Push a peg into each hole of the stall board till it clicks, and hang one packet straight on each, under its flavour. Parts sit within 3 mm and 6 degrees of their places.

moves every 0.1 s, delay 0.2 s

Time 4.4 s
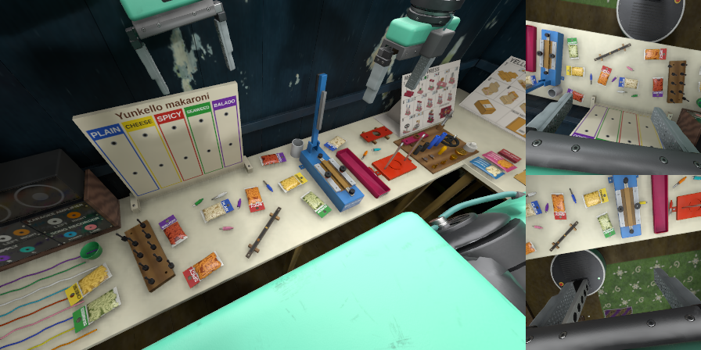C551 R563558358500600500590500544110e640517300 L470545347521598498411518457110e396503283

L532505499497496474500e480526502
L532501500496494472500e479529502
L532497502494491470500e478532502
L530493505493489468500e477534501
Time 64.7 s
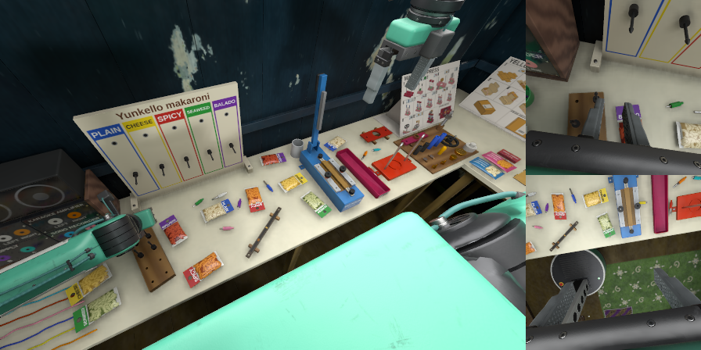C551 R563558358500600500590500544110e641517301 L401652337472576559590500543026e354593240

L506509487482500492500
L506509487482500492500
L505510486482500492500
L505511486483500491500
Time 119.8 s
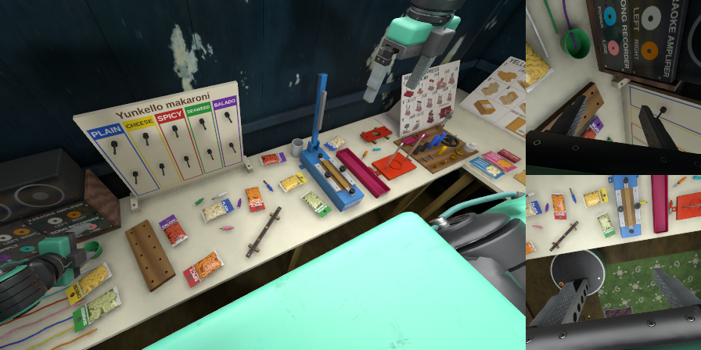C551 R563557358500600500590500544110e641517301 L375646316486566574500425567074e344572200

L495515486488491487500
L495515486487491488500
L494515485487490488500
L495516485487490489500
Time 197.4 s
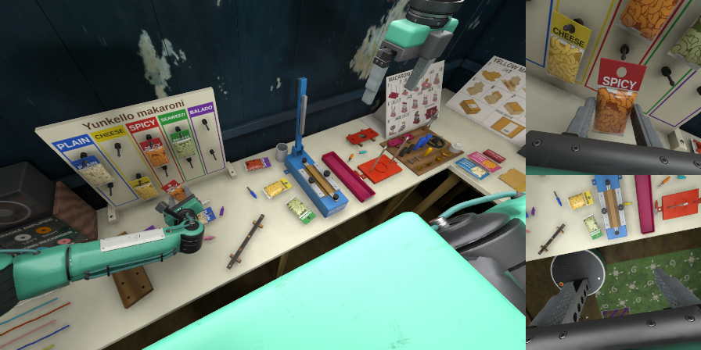C551 R563558358500600500590500544110e640517301 L423657364456527586583476550050e378600273

L491502506499503514500
L493501507499502510500
L495500507500501505500
L498500505500500502500
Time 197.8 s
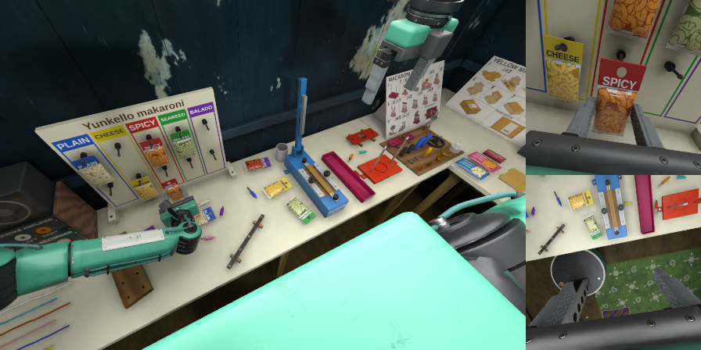C551 R563558358500600500590500544110e640517301 L418657366455519587589497546050e378598275

hold
hold
hold
L500500502
L498501505
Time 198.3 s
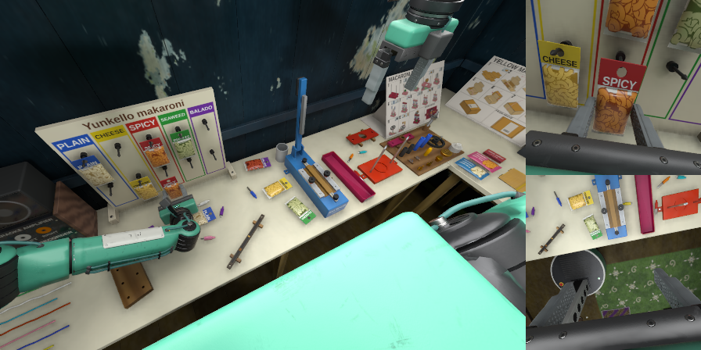C551 R563558358500600500590500544110e640517301 L417657368455517587589500546050e379597276

L496501509500501501500e502497504
L496501511
L495500512
L495500512
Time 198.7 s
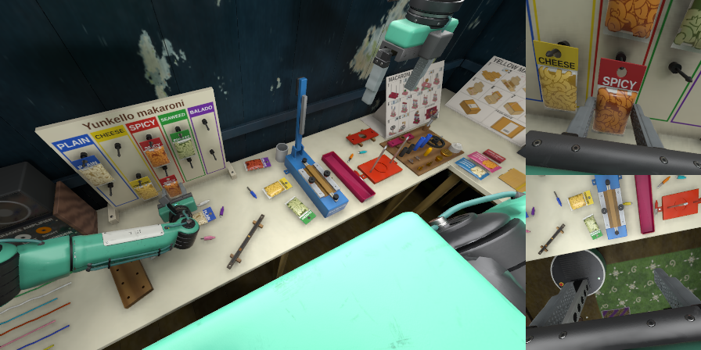C551 R563558358500600500590500544110e640517301 L415658370455517588589500546050e379596277

L495500511
L496501510
L498502508
L499502505
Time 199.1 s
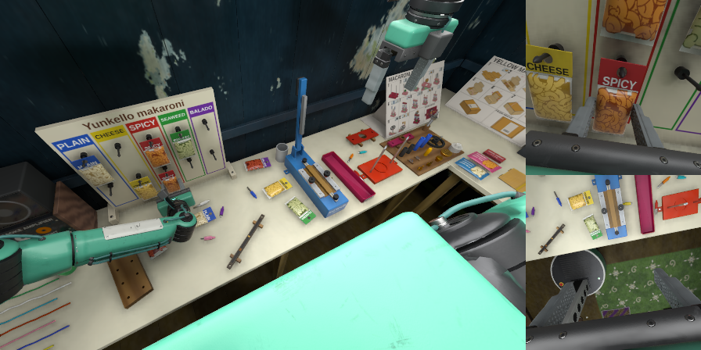C551 R563558358500600500590500544110e640517301 L413658375455517588589500545050e380595278

L500501502
hold
hold
hold
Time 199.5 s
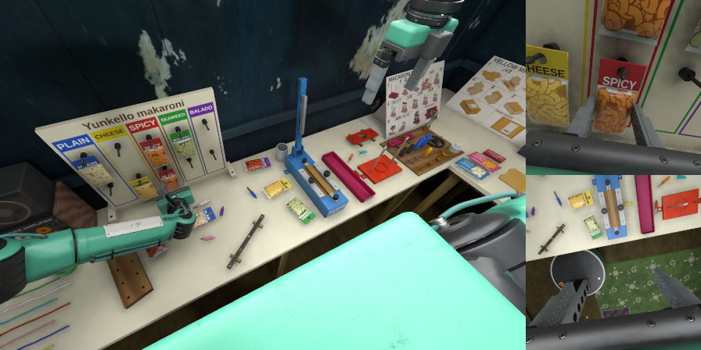C551 R563558358500600500590500544110e640517301 L411659378455517588589500545050e381596279

L502500499500500500523
hold
hold
hold
L502500498
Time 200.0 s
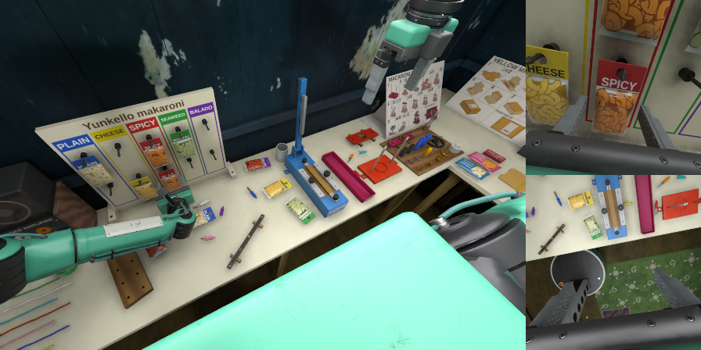C551 R563558358500600500590500544110e640517301 L411659378455517588589500545073e381596279

L504500495
L506500487
L509499477499500500500
L507497467497500499500e486496489
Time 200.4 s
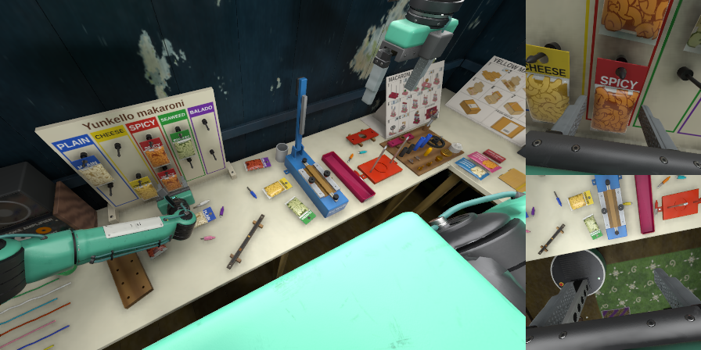C551 R563558358500600500590500544110e640517301 L412658377455517588589500545073e381596278

L501494459494500497500e478491483
L491491456491500495500e469484475
L481488454488500494500e462477468
L474486454487500494500e459470463
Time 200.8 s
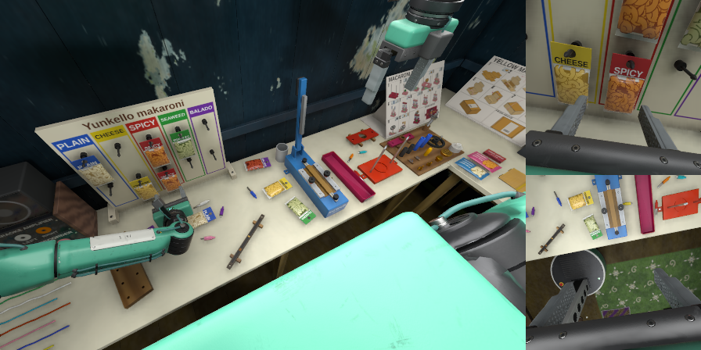C551 R563558358500600500590500544110e640517300 L413657362456524587589500545073e375594274

L471485454486500493500
L470484455485500493500
L469484456484500493500
L467484456484500493500
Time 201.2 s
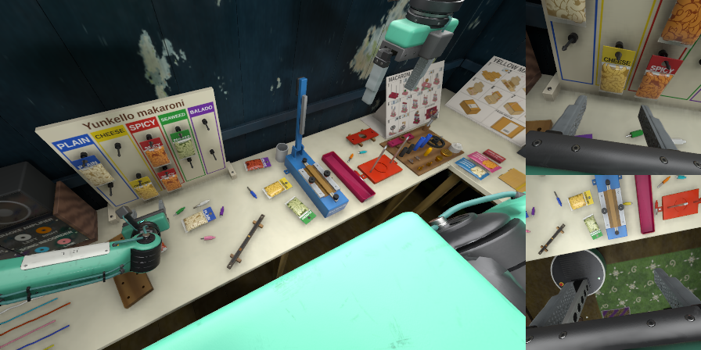C551 R563558358500600500590500544110e641517301 L402651343460544580589500545073e359583259

L467484456485500492500e474459444
L467483456485500492500
L467483456485500493500
L467483455485501493500
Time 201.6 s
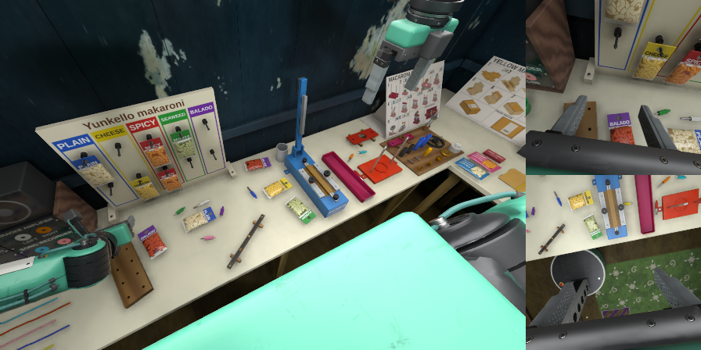C551 R563558358500600500590500544110e641517301 L388644325466565568590501544073e347567238

L468483455485501493500
L469484455485500492500e502487435
L470484455484500492500e506495438
R504501499 L473484456485500493500e508499445
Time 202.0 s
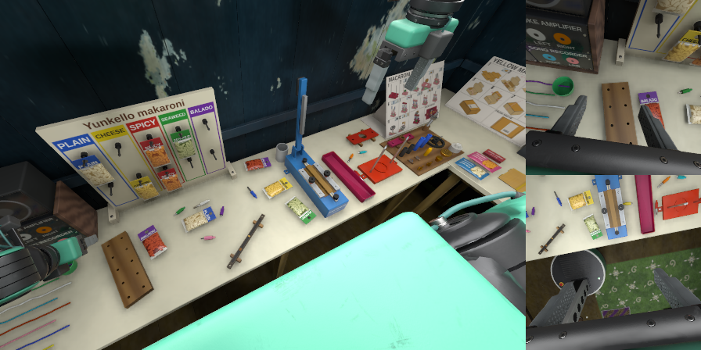C551 R563558358500600500590500544110e641517301 L374637307474581553590501543073e342554211

L477485460487500494500e510500457
L482489469490500495500e508501471
L489493479493500497500e505501484
L495496488496500499500
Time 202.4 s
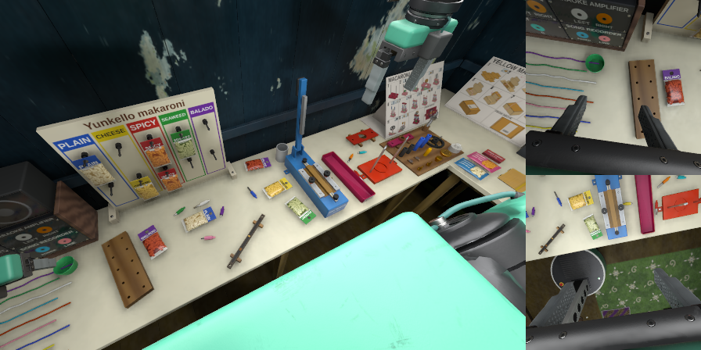C551 R563558359500600500590500544110e641517302 L363631289483592536590500543073e345554186

L499499495498500500500
hold
hold
hold
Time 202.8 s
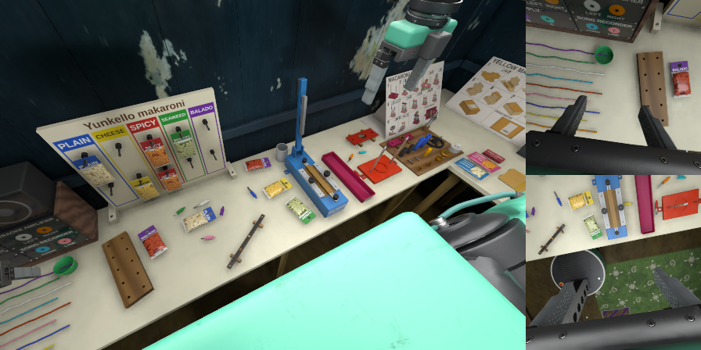C551 R563559359500600500590500544110e641517301 L360629285485594531590500543073e347554180

hold
R506503500500500501500
R509506504501499502500
R512511509501498504500e497497504
R515515512502497505500e499501503
R516520515502496506500e500503503
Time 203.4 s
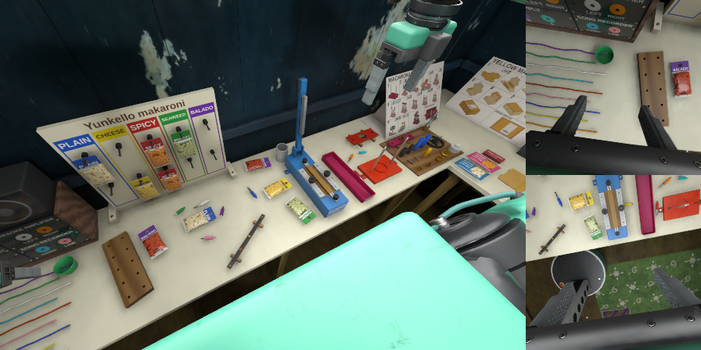C551 R564559360499600500589501545110e642519302 L360629285485594531590500543073e347554180

R516525518503495507500e501509505
R514532521504494507500e501513508 L501500499
R510539523504491507500e501525514
R506545523504489507500e500544522
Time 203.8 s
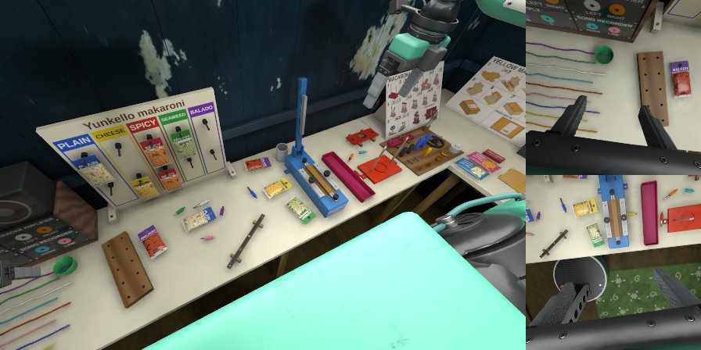C551 R568567367490599503586507550110e645527301 L360629285485594531590500543073e347554180

R499552524504486507500e497561530
R491558524504484506500e491568537
R480565523503480504500e484583544
R471570520503477503500e475589546
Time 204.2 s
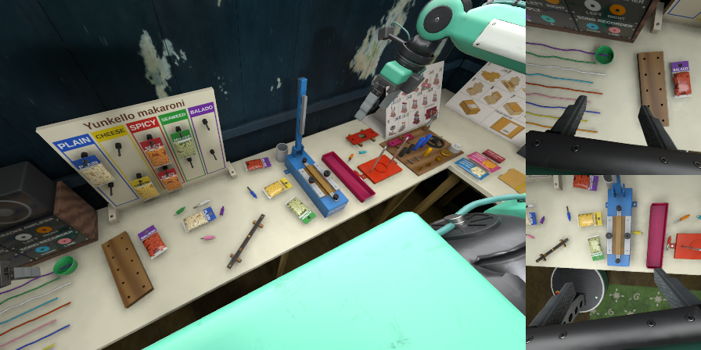C551 R569584378478597506576513563110e646538304 L360629285485594531590500543073e347554180

R463570515503474501500e468581545
R459570508502472498500e462565545
R455565504503470496500e457554544
R453561501503469496500e454545542
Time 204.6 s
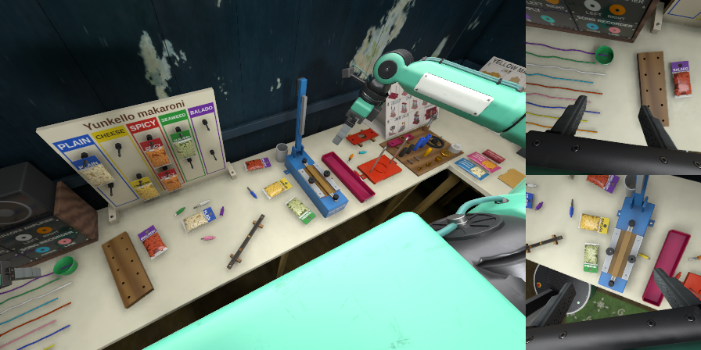C551 R558612387473596502552513584110e640564317 L360629285485594531590500543073e347554180

R454556498503469495500e452536540
R456550497504469494500e451528538
R459542496505470494500e451522535
R463536496505471494500e453517531
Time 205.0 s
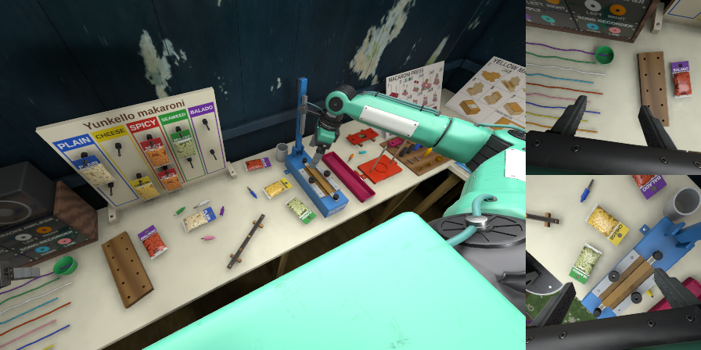C551 R541635389479598495517509598110e625580332 L360629285485594531590500543073e347554180

R467530496505474494500e455512528
R472525497505477494500e457509525
R478519498504480495500e461507521
R483514499503484496500e467505517
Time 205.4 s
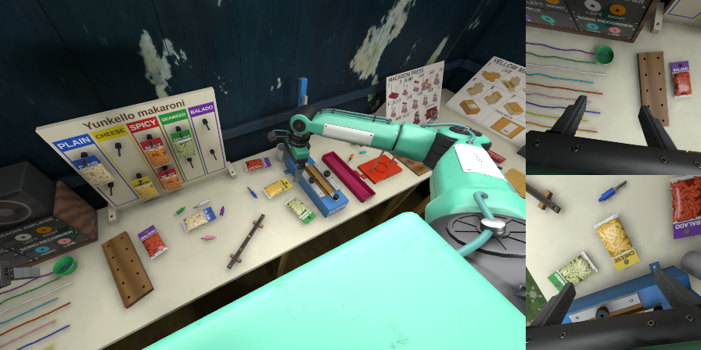C551 R522653387492600495470502595110e610585343 L360629285485594531590500543073e347554179

R489510499503488497500e473504513
R494507499502493498500e478503510
R498504499501497499500
hold
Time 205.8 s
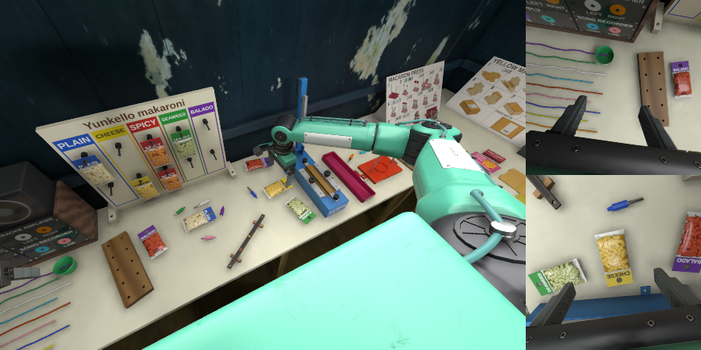C551 R514660387499600499447500585110e601586348 L361629285485594531590500543073e348554179

hold
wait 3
R503501499
hold
hold
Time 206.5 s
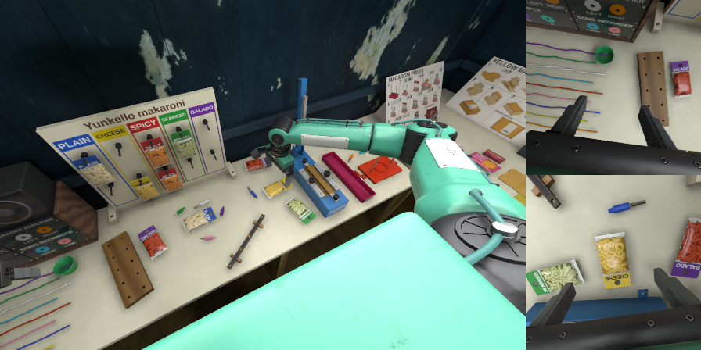C551 R513661386500600500445500584110e599586349 L361629285485594531590500543073e347554180

hold
R501504500
R501508500500500500464
R501514500
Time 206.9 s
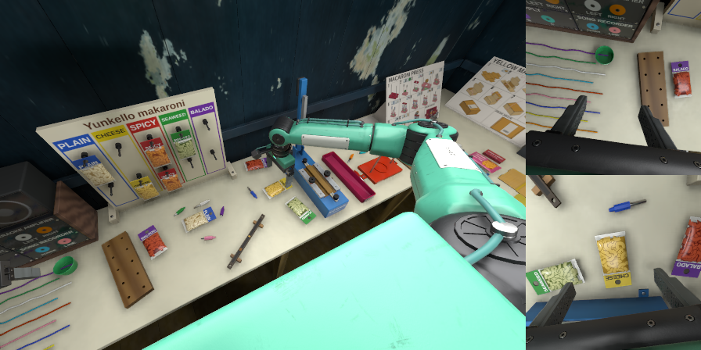C551 R513661386500600500445500584110e600586349 L361629285485594531590500543073e347554180

R501519500
R502523500
R502522499501499501500
R502517498
